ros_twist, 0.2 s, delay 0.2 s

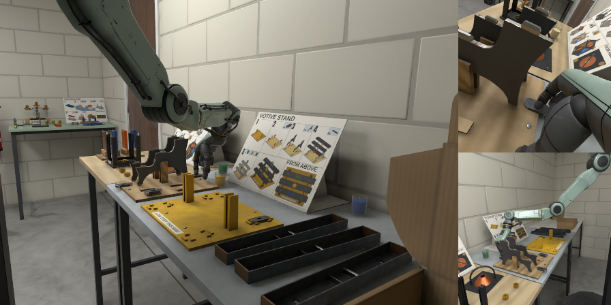R 490 496 27, -19 -9 -98, -5 100 -8, 49, tips 20 9 149, 19 103 150, 8 52 89, -14 49 80. Base. Camera 122 -689 329, 37 91 -18, 93 -38 1

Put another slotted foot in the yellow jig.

twist: {linear: {x: -0.001, y: 0.005, z: 0.043}, angular: {x: 0.00, y: 0.00, z: 0.00}}
gripper: {position: 0.049}
thumb: {thumb_x: 0.000, thumb_y: 0.000, thumb_z: 0.000}
index: {index_x: 0.000, index_y: 0.000, index_z: 0.000}
middle: {middle_x: 0.000, middle_y: 0.000, middle_z: 0.000}
ring: {ring_x: 0.000, ring_y: 0.000, ring_z: 0.000}
cmd_vel: {linear: {x: 0.000, y: 0.000}, angular: {z: 0.00}}
